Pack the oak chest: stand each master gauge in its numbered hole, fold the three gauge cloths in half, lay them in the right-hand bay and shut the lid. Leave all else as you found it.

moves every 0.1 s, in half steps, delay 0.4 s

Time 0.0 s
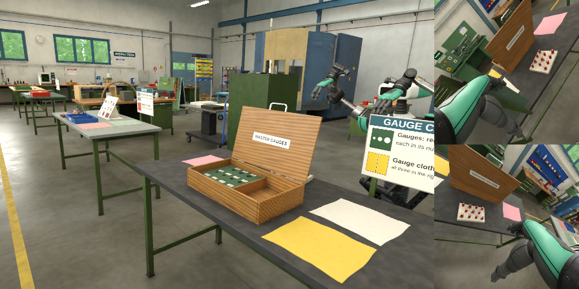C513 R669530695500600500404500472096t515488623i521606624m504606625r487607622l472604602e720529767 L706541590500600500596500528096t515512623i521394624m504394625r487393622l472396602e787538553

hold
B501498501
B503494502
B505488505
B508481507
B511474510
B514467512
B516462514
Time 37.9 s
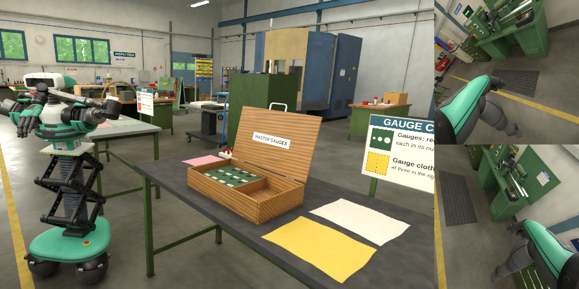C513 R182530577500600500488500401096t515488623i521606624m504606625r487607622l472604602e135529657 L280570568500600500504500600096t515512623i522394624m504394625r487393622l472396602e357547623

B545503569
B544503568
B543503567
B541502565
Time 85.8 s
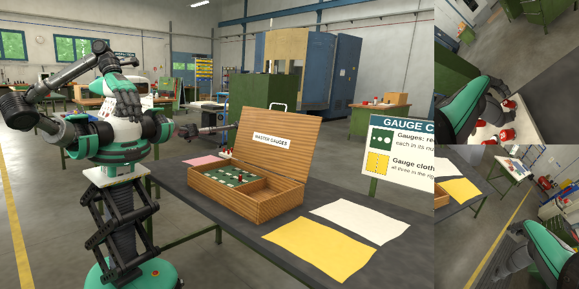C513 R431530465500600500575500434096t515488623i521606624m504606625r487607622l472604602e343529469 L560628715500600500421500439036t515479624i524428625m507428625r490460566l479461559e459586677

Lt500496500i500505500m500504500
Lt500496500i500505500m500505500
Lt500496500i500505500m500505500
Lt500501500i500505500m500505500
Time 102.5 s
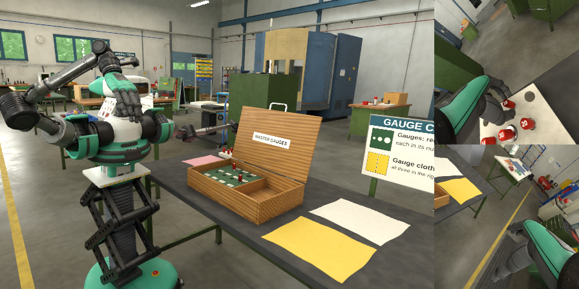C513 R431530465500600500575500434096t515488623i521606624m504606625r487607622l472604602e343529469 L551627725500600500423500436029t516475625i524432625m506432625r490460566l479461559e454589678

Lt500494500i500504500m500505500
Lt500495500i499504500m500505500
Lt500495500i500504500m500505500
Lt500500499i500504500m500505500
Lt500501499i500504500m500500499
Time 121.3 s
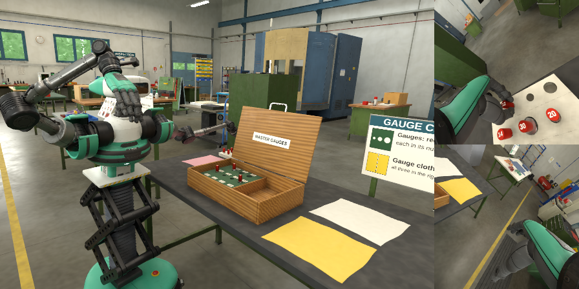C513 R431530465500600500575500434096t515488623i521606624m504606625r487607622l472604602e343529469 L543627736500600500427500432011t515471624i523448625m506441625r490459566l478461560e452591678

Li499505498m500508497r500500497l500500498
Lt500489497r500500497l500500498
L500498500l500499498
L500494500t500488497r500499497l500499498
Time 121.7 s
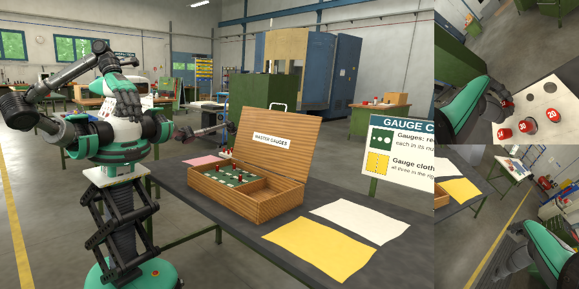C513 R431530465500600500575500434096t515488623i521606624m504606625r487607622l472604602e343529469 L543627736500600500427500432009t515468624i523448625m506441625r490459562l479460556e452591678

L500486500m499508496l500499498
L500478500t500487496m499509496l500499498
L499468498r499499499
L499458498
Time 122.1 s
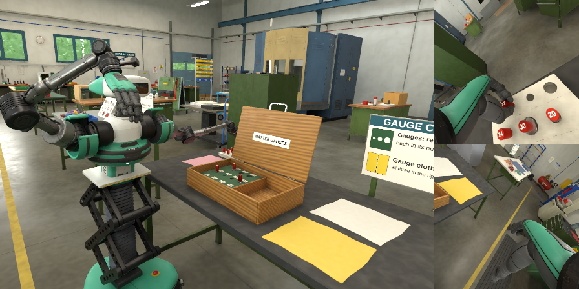C513 R431530465500600500575500434096t515488623i521606624m504606625r487607622l472604602e343529469 L543627736500600500427500432008t515468624i523449624m506442626r490460559l479460554e452591678

L496440495500502500500t500487496r500499499
L492424486500506500500r500499499e501488504
L477424467500514500500e484506505
L459442441500524500500t500486495m500510495e462528507
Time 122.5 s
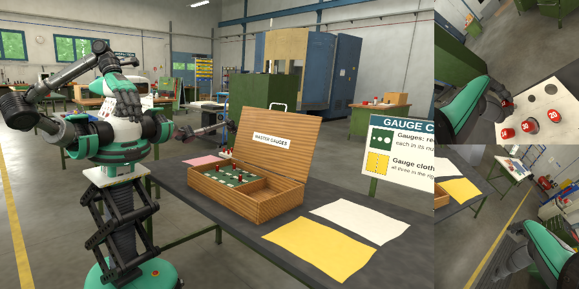C513 R431530465500600500575500434096t515488623i521606624m504606625r487607622l472604602e343529469 L543624736500600500427500432007t515467624i523449624m506442626r490458557l478459551e453590678

L445460423500530500500t500485495i499505498m500511495e444540506
L439470415498534501500e443542501
L440474413498536501500e448538498
L441476411498536501500t499485495i499504499e451536495
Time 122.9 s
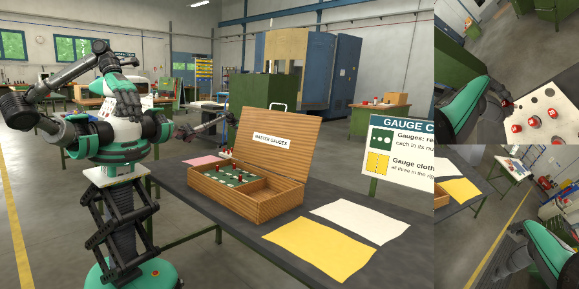C513 R431530465500600500575500434096t515488623i521606624m504606625r487607622l472604602e343529469 L542612734501600500425501434007t515467624i523449624m506441626r490458556l478458551e452589679

L441476411498536501500e457530493
L440478413500536503500e461528492
L440476413498536501500e465524491
L441476411497536502500e470522491
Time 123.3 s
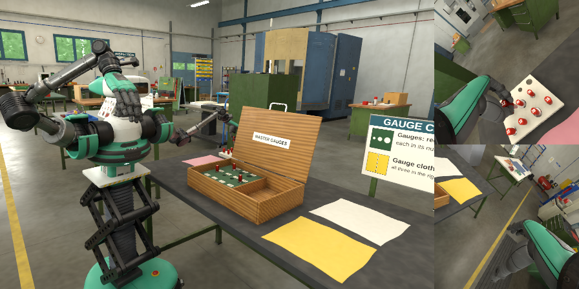C513 R431530465500600500575500434096t515488623i521606624m504606625r487607622l472604602e343529469 L530603716501600501411501454007t515467624i523450624m506441626r490457556l478458551e440597680

L441474411497536502500
L441476411498536501500e462504499
L440478410498536501500e463502501
L440476410498536501500e482512494
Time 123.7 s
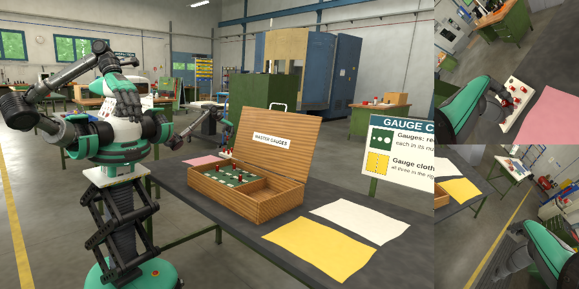C513 R431530465500600500575500434096t515488623i521606624m504606625r487607622l472604602e343529469 L518598698501600501403501477007t515467624i523450625m506441626r490457556l478458551e431603678

L446478411497538502500e507522487
L457480412497538502500i500502499m499512494e514516489
L470484412498538501500e501498502
L479488415498536501500e487478515
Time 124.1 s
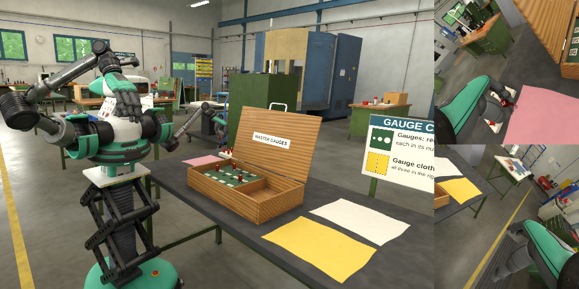C513 R431530465500600500575500434096t515488623i521606624m504606625r487607622l472604602e343529469 L508594683501600501400501498007t515467624i523450625m506441626r490457556l478458551e424605677

L489492415498536501500e488474520
L500494416497536500500e496466521
L512498417497538500500e508466519
L517502418497538502500e525474516
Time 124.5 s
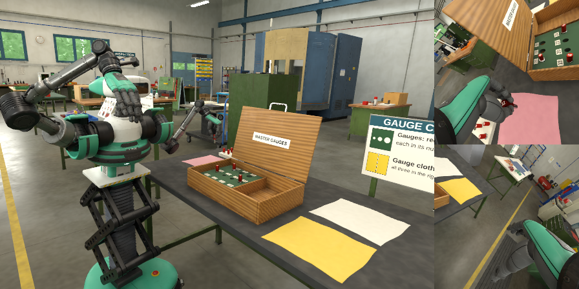C513 R431530465500600500575500434096t515488623i521606624m504606625r487607622l472604602e343529469 L498589665500600501403500523006t515467624i523450624m506441626r490457556l478458551e425607676

L523504419498536501500e543480510
L526504419498536501500e551484506
L522506417497536500500
L516506414497536500500
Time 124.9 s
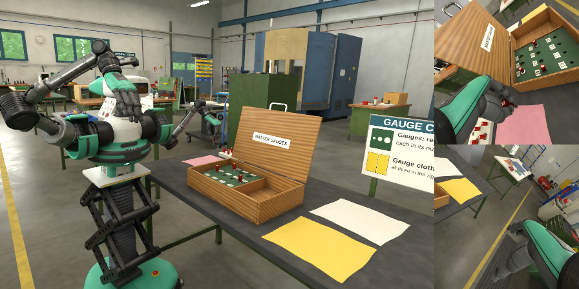C513 R431530465500600500575500434096t515488623i521606624m504606625r487607622l472604602e343529469 L496588646501600501413500550006t515467624i524450624m505441626r490457556l478458551e424601680

L510510409499536498500
L505512405499536498500e553476497
L497514401499536498500e553478494
L487516399499534498500e552474492
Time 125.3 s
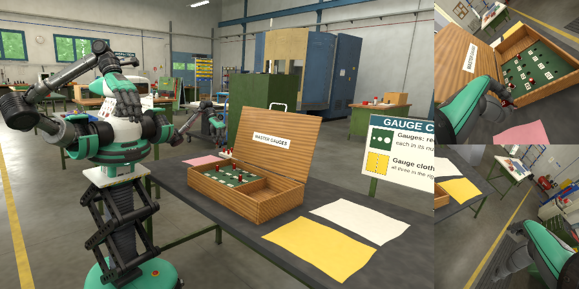C513 R431530465500600500575500434096t515488623i521606624m504606625r487607622l472604602e343529469 L501589629500600500429499570006t515467624i524450624m505441626r490457556l478458551e434596681

L480518396499532498500e551468493
L473520397498532501500e554462491
L470522397498530501500e559460485
L470524399497530500500t499486495i499501499m500513493e560458479
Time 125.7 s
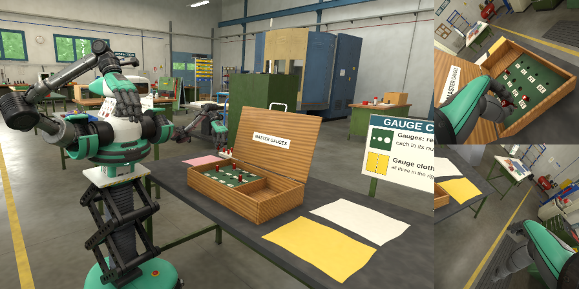C513 R431530465500600500575500434096t515488623i521606624m504606625r487607622l472604602e343529469 L502592610500600501449499586006t515467624i524450624m505441626r490457556l478458551e444591681

L476532414497524500500
L482546438497518500500
L490556465497510500500
L496558485
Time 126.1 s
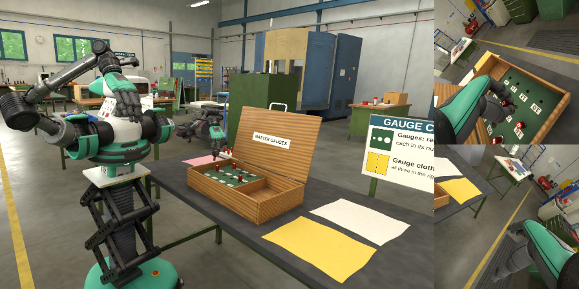C513 R431530465500600500575500434096t515488623i521606624m504606625r487607622l472604602e343529469 L497596590500600501470499595006t515467624i524450624m505441626r490457556l478458551e456583679

L498548497
L498534501500500500500
L500518500t498488496i500501500m500512494
Lt497491498i500500501m500511495
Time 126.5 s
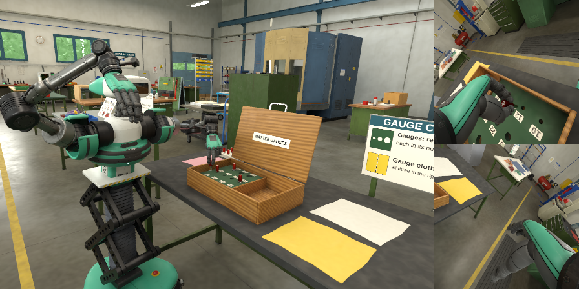C513 R431530465500600500575500434096t515488623i521606624m504606625r487607622l472604602e343529469 L493605576500600500483500599006t515467624i523449624m505441625r490457556l478458551e463577676

L500500500t497491497
hold
Lt498489497
hold
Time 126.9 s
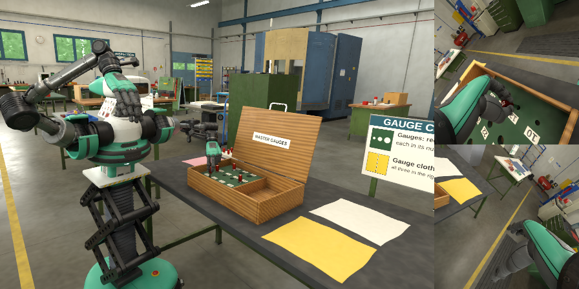C513 R431530465500600500575500434096t515488623i521606624m504606625r487607622l472604602e343529469 L493612576500600500483500599006t515467624i523449624m505442625r490457556l478458551e462577677

hold
hold
hold
hold
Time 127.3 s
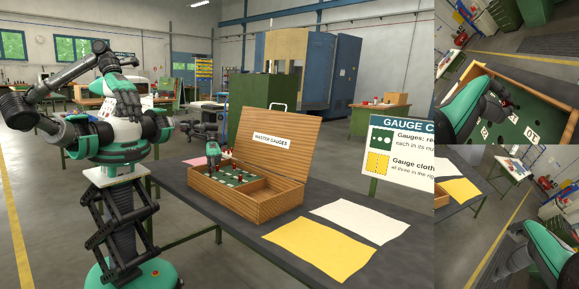C513 R431530465500600500575500434096t515488623i521606624m504606625r487607622l472604602e343529469 L493612576500600500483500599007t514468624i523449625m505442625r490457556l478458551e462577677

L496504501501500494500
L493508501500500490500
L491508502e486516505
L494508502
hold
L499504498500500500500
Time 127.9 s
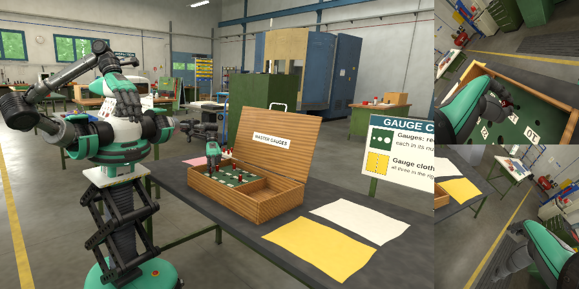C513 R431530465500600500575500434096t515488623i521606624m504606625r487607622l472604602e343529469 L493613576501600500483500599007t514468624i523449625m505442625r490457556l478458551e461577677

hold
hold
L500498503
L500500503
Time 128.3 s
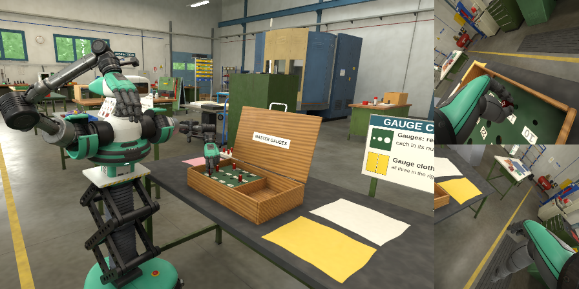C513 R431530465500600500575500434096t515488623i521606624m504606625r487607622l472604602e343529469 L492614576504600500483501599007t514468624i523449625m505442625r490457556l478458551e460579678

L498504501
L498506501
L500506500
L500506500
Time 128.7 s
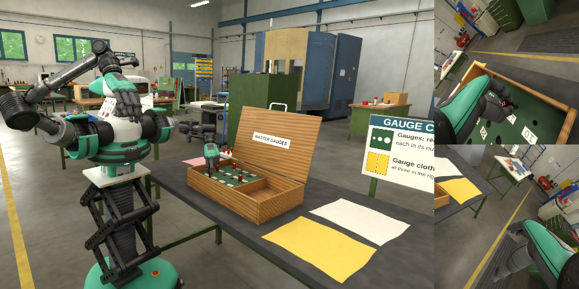C513 R431530465500600500575500434096t515488623i521606624m504606625r487607622l472604602e343529469 L492614576504600500483501599007t514468624i523449625m505442625r490457556l478458551e460579678

L500504500
hold
hold
L500506500
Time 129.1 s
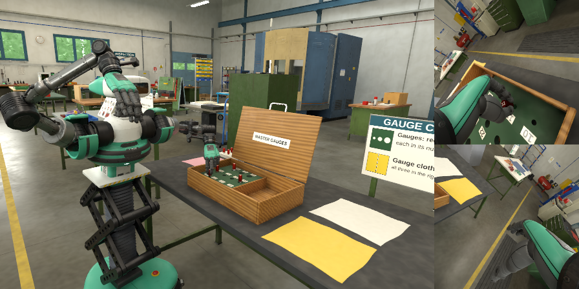C513 R431530465500600500575500434096t515488623i521606624m504606625r487607622l472604602e343529469 L492616576504600500483501599007t514468624i523449625m505442625r490457556l478458551e459580678

L500512500
L500514500
L500512500
L500508500
hold
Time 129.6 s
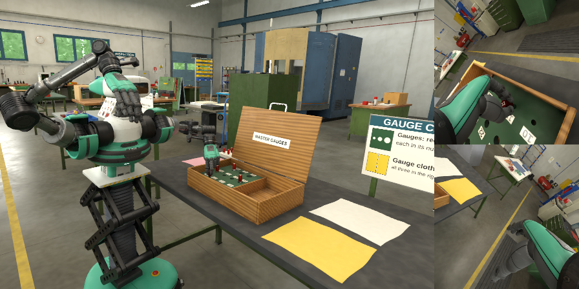C513 R431530465500600500575500434096t515488623i521606624m504606625r487607622l472604602e343529469 L492616576504600500483501599007t514468624i523449625m505442625r490457556l478458551e459580678

hold
Lt499492497m500508496
Lt500497499m500503499
Lt500501500i500499500m500499500
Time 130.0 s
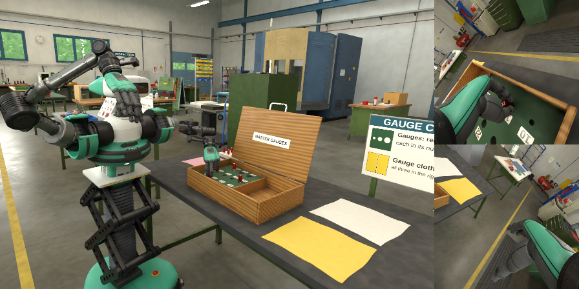C513 R431530465500600500575500434096t515488623i521606624m504606625r487607622l472604602e343529469 L492619576504600500483501599007t514468624i523449625m505442625r490457556l478458551e459579678

Lt500501500i500498500m500499500
Lt500502500i500497500m500498500
Lt500502500i500497500m500498500
Lt500505500i500493500m500495500r500501501l500501501
Lt500506500i500487500m500494499r500503503l501502503
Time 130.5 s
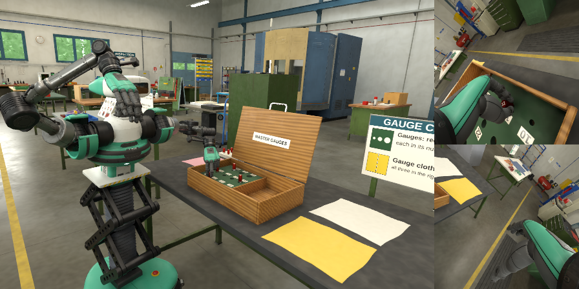C513 R431530465500600500575500434096t515488623i521606624m504606625r487607622l472604602e343529469 L492619576504600500483501599009t514469624i523449625m505441626r490457556l478458551e459579678

Lt501503500m501495499r500502506l501502505
Lt501500500l500501503
Lr500500503l500500502
Lt500499500i501499500r500500502l500500502
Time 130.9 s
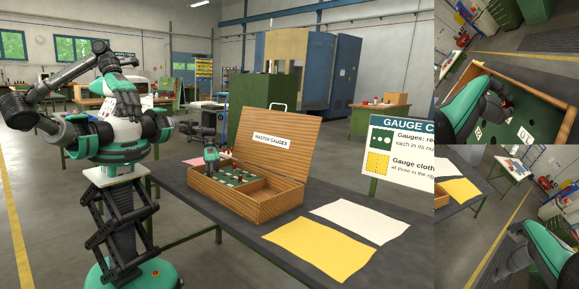C513 R431530465500600500575500434096t515488623i521606624m504606625r487607622l472604602e343529469 L492619576504600500483501599016t514472624i523445625m505437626r490458556l478459551e459579678

Lr500500502
Lr500500502
Lr500500502l501500502
L498498501r500500502
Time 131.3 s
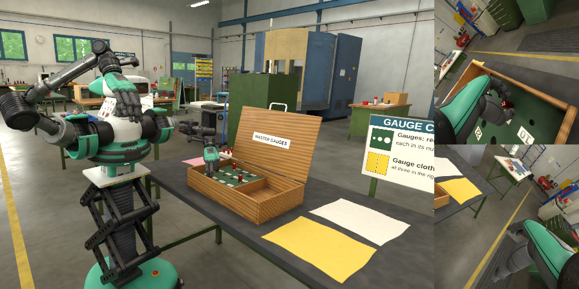C513 R431530465500600500575500434096t515488623i521606624m504606625r487607622l472604602e343529469 L492619576504600500483501599026t515474624i523433625m506433625r490460562l478461556e459579678

L498490501r500500502
L500478500l500500501
L501460502500498500500
L503444510500496500500
L511440537500486500500e478522507
L520446568500474503500e454538513
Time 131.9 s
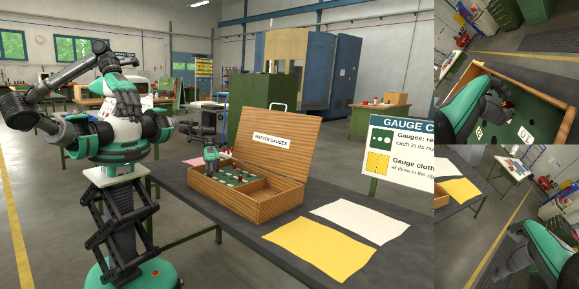C513 R431530465500600500575500434096t515488623i521606624m504606625r487607622l472604602e343529469 L492618576504600500483501599026t515474624i524433625m506433625r490460566l479461559e459579679

L528452588500468503500e441542518
L530456593500466503500e444536513
L530456593501464504500e453530508
L530458593501464504500e461524505
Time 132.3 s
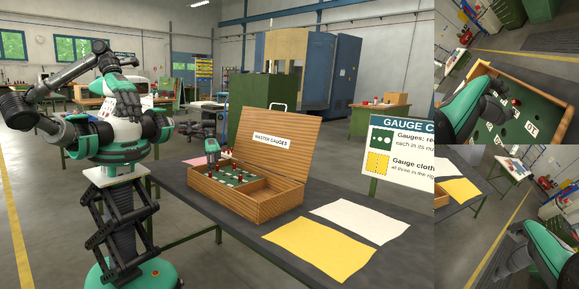C513 R431530465500600500575500434096t515488623i521606624m504606625r487607622l472604602e343529469 L493609579505600500479501598026t515474624i524433625m506432625r490460566l479461559e457581679

L525460594500464503500e462520504
L518466595500464503500e462518504
L508470595500464503500e460520501
L501474596501464502500e462516499
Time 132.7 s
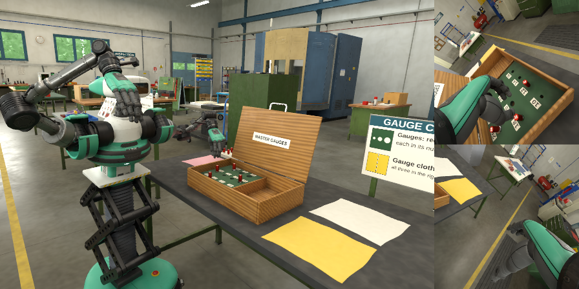C513 R431530465500600500575500434096t515488623i521606624m504606625r487607622l472604602e343529469 L499598599502600500454501589026t515474624i524433625m506432625r490460566l479461559e446589681

L492478597501464502500e454518500
L484486596502464503500e449522499
L478488596501464502500e448520495
L474492596501464502500e445520495
